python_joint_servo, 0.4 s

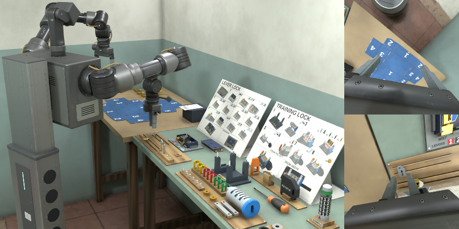R joints 100 16 -114 104 -67 4 23, 495 -129 864, 0 0 -100, -44 -90 0, 28. L joints 130 28 -127 90 -75 35 145, 561 293 1088, 0 0 -100, 0 100 0, 110. Torso joints 699. Base. Camera -1047 -1542 1609, 73 61 -31, 64 -77 0
right.servo_j([1.748, 0.286, -1.988, 1.814, -1.177, 0.078, 0.398])
right.gripper.move(0.028)
left.servo_j([2.273, 0.486, -2.219, 1.563, -1.305, 0.610, 2.527])
left.gripper.move(0.110)
torso.move(0.699)
base.move(0.000, 0.000, 0.000)

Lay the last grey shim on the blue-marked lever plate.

right.servo_j([1.735, 0.286, -1.993, 1.806, -1.169, 0.066, 0.390])
left.servo_j([2.272, 0.485, -2.219, 1.561, -1.305, 0.611, 2.526])
